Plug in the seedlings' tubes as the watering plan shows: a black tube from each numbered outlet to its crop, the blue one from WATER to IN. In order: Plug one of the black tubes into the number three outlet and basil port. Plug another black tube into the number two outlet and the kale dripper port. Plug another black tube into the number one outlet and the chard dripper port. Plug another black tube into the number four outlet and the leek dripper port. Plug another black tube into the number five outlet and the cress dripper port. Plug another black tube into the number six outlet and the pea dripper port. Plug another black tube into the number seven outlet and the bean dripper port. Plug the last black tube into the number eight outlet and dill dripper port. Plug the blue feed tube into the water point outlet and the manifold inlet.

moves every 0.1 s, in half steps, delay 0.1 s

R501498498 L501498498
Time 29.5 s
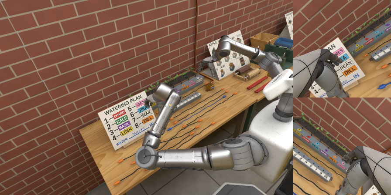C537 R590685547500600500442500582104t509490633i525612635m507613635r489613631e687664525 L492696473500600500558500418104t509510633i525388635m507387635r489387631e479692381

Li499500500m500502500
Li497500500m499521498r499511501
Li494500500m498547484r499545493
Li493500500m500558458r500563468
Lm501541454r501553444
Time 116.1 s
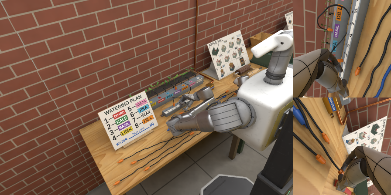C537 R674743568561576523468497595002t518538622i519564624m507549568r489547560e730687496 L540738516438574476536500407012t516469622i518429624m507453580r489457572e521705441

Rt500509497
Rt500508497 L498498499
Rt500508497 L498502499
Rt500508498 L500508500502504501500
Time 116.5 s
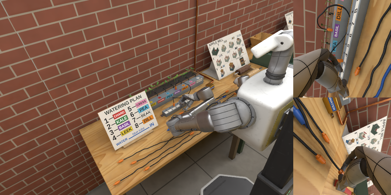C537 R674743568561576523468497595002t518538621i519564623m507549568r489547560e730687496 L540738517438574476536500407012t516469622i518429624m507453580r489457572e521705441

Rt500508498 L500520503504510501500
Rt500509498 L498532506504514501500
Rt500509497 L497538508503516502500
Rt500509497 L498540506504514501500
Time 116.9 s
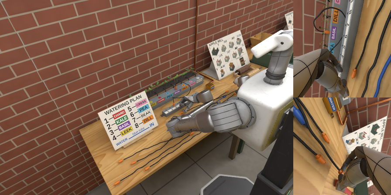C537 R674743568561576523468497595002t518538622i519564624m507549568r489547560e730687496 L540744519435574483527502404012t516469622i518429624m507453580r489457572e519706439

R500498497t500509497 L499536504504510501500
Rt500508497 L500530500
Rt500508497 L498522499e500500500
Rt500508498 L498514499
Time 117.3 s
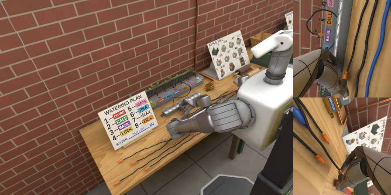C537 R674743568561576523468497595002t518538621i519564623m507549568r489547560e730687496 L540751520433573487523504403012t516469622i518429624m507453580r489457572e519707437

Rt500508498 L498508499
Rt500509498 L498508496
Rt500509497 L497506498
Rt500509497
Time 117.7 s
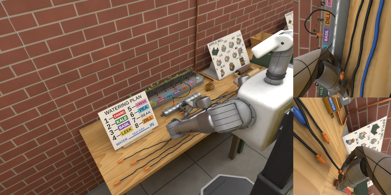C537 R674743568561576523468497595002t518538622i519564624m507549568r489547560e730687496 L540753520433574488523505403012t516469622i518430623m507453580r489457572e519708437

Rt500509497 Lt500499500i500501500
Rt500508497 Lt500496500i500504500
Rt500508497
Rt500508498 L498500499500500500500i501505500
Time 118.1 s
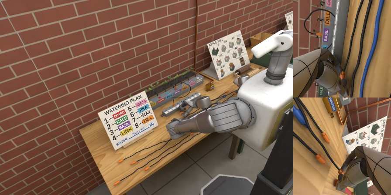C537 R674743568561576523468497595002t518538621i519564623m507549568r489547560e730687496 L540753520434574488523504403009t517468622i518433624m507453580r489457572e519708437

Rt500508498 Lt501496500i501505500
Rt500509498
Rt500509497 Lt501496501i501505500
Rt500509497 Lt500501501i501506500
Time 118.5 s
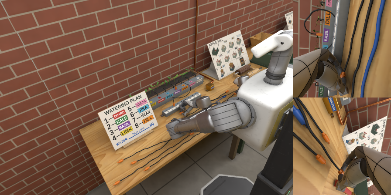C537 R674743568561576523468497595002t518538622i519564624m507549568r489547560e730687496 L540753520433574488523505403004t517464622i519435624m507453580r489457572e519708437

Rt500509497 Lt500493498i501508496m500500499r500500498
Rt500508497 Lt501485494i503516491m500500497r500500497
Rt500508498 Lt502477489i504521486m500500496r500500497
Rt500508498 Lt502477490i503518489r500500497
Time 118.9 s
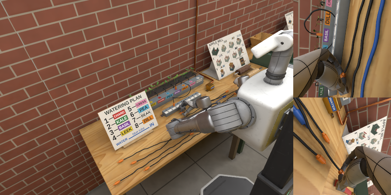C537 R674743568561576523468497595002t518538621i519564623m507549568r489547560e730687496 L540753520433574488523504403002t517464622i520439622m507453577r489457569e519708437

Rt500508498 Lt502476490i503519490m500500497r500500497
Rt500509497 Lt502477491m500500497r500500497
Rt500509497 Lt503477490m500500497r500499497
Rt500509497 Lt503477490m500500497r500499497
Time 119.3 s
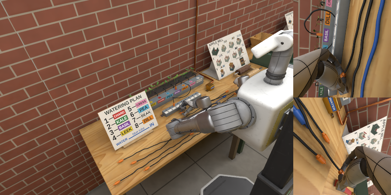C537 R674743568561576523468497595002t518538621i519564624m507549568r489547560e730687496 L540753520433574488523504403002t517464622i520439623m507453573r489456565e519708437

R497494498500500503500t500508497 L500500497t503477490m500500497r500499497
R492492497499500504500t499508497 L500498497t503477490m500500497r500499497
R485488496498500506500t499508498 L500494497t503477489m500500497
R478482493497500510500t499509498 L501492498t503477489m500499498r500499498
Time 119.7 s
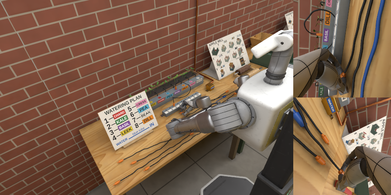C537 R672742568558578523468496595002t518538621i519563623m507549568r489547560e730687496 L540752520433574488523504403002t517464622i519439623m507453570r489455562e519708437

R470474493494500515500t499509498 L500488497t502482492i502514493m500499498r500499498
R464470491493500520500t500509497 L498484496501500498500t502488495i501508496m500499498r500499498
R456464492492500521500t499509497e495494514 L494482495502498497500t501489496i501507497m500499499r500499499
R448460489491500526500t499509497e492492517 L492480494502498497500
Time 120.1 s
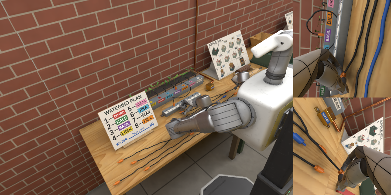C537 R664736567547586518468497595002t518538622i519564624m507549568r489547560e729686498 L540750520434575488523505403003t517464622i519438623m507452567r489454559e518707437

R443456490488500529500t499510497i502488495e491496516 L489476492504498495500
R437452488488500533500t499509497i502489495 L487474490503498492500
R434448485486500535500t499509497 L484472488503498492500
R432448487486500535500t499509497 L481470486506496492500
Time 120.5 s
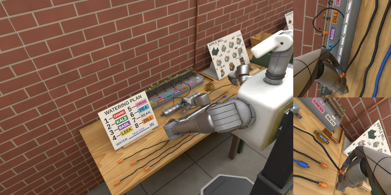C537 R650727564526596510469498595002t518538622i519563624m507549568r489547560e727686501 L537745518438578489525506403003t517464622i519438623m507451567r489453559e514706435

R433448490486500535500t499509497 L479466484507496490500
R434448488486500535500t499509498 L475464484506496489500
R432448487486500535500t499509497 L472462481507496488500e469490482
R432450487486500535500t499509497 L468460479507494488500r500500501
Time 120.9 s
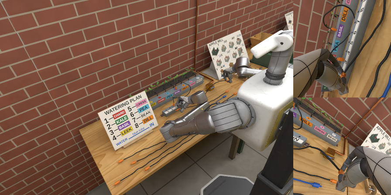C537 R635717562500600500469500595002t518538622i519563624m507549568r489547560e722688504 L532738515445583491528509404003t517464622i519438623m507451567r489453559e508705430

R432452487486500535500t499509497 L467460478508494486500
R431454486488500533500t499509497e468514516 L464460475509494484500t502487495i502509497
R429456484490500530500t499509497 L461460476509494484500t501488495i501507497
R428462483491500526500t499509497 L459462474508494483500
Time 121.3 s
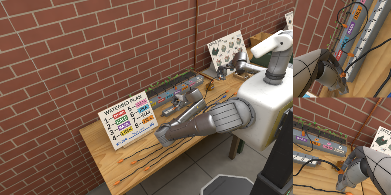C537 R619707559477597490469502595002t518538622i519563624m507549568r489547560e715692508 L525729511456589495533511406003t517463622i519438624m507451567r489453560e501704422

R424466481492500521500t499509497 L459462474509494482500t502487494i502510495
R423470480494500518500t499509497 L459460474510494483500t502484493i502513494
R422474477496500515500t499510497i502488494 L459460474510492483500t502482492i502515493e469490462
R419478474497500510500t499510497 L459460474510492483500t503480491i503516491
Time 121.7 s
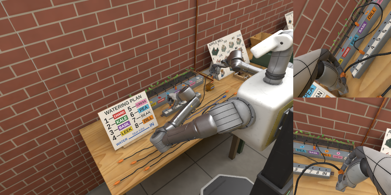C537 R601701555464592486469502595002t518538622i519563624m507549568r489547560e703697513 L517721506468595500539513409002t517463622i519438623m507451567r489453560e495703413

R416482475498500506500t499509497i502490495 L460460473510494483500t502482492i503515493
R415484474499500504500t499511496i502487493 L460460473509494484500t502484494i502512495
R416486472t499509497i502489494 L459460474509494484500t502482492i502514493
R416488472t499509497i502490495 L459460474510494483500t503480491i503516492
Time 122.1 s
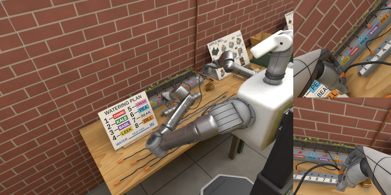C537 R583698549461591485469503595002t518538622i519563624m507549568r489547560e685699519 L509713501480598506545514412002t517463622i519438623m507451567r489453560e490701404

R415488474t499509497 L459462474510494483500t502482492i503515493
R415488474t499509497 L459462474510494483500t502480491i503516492
R416488472t499509498 L460462473509494482500t503478489i504518490
R416488472t499509498 L460464473509492482500t503479490i503516491
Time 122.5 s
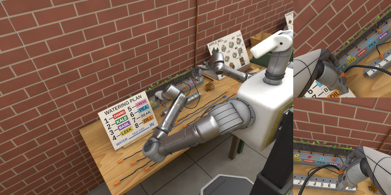C537 R567696545461591484469503595002t518538622i519563624m507549568r489547560e671700522 L501706497492599511550514414002t517463622i519438623m507451567r489453560e487700397

R416488472500500503500t499509497 L458466473509492484500t503478489i504518490e482484457
R416488472t499509497 L458466473509494484500t503480491i503516492e482484457
R418488473t499510496i502489494 L459466472510494483500t502482492i501514493
R418488473t500512496i503486493e420482500 L459466472510494483500t502484493i502511495r500500499
